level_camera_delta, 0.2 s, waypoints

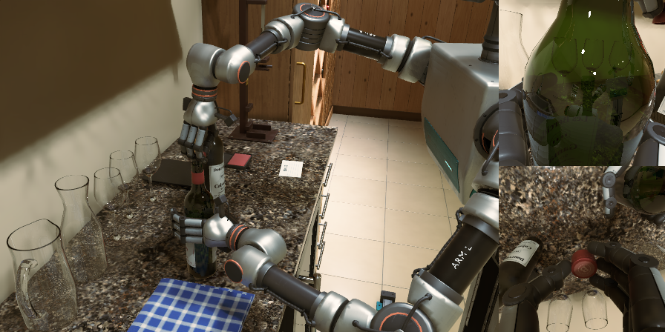R -120 495 1083, -10 99 3, -52 -2 -86, 27, tips 0 -21 144, 23 15 145, 0 24 147, -23 15 145. L -146 608 977, -78 0 63, 63 -1 78, 65, tips 0 46 145, 23 -37 147, 0 -37 147, -23 -37 147. Base. Camera 758, 0 44 90, 100 0 0

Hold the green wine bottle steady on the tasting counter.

R499454481499490500485t500506498i500500500m500489497r500500500 L500500500500500500492t500496500i500505500m500505500r500505500 B500500500
